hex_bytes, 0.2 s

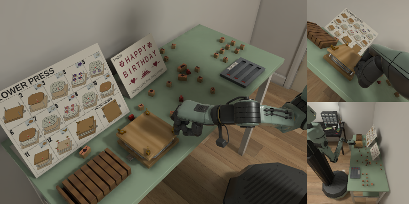R 77 745 635, -32 93 17, -80 -36 49, 0, tips 28 53 96, 23 56 148, 8 53 89, -13 48 80. Base. Camera 823, -1 69 72, 100 1 0

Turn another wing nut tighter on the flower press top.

82D828812800800800FFF800800800800800800800800800800800800800800800
